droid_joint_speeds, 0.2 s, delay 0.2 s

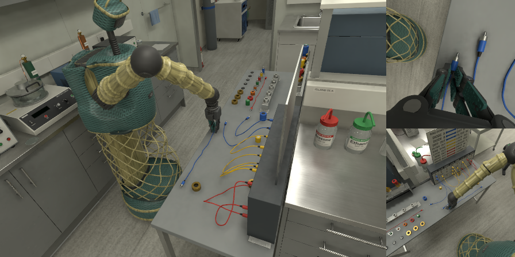R joints 127 24 38 120 -70 -44 -9, 617 -75 19, 1 4 -100, 99 -15 0, 12. Torso joints 613. Camera 915 -1163 875, -30 74 -60, 95 28 -12

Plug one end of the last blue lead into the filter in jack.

[0.26, 0.14, 0.07, -0.09, 0.35, -0.26, 0.14, 1.00, -0.002]
